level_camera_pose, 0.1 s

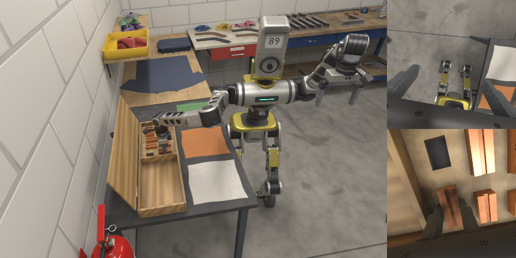R -205 925 994, 0 100 0, -16 0 99, 28. L 481 505 759, 0 100 0, -100 0 -2, 110. Base. Camera 1793, -3 62 78, 100 5 0
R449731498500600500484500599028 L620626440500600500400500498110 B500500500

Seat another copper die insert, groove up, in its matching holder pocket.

R449731498500600500484500599000
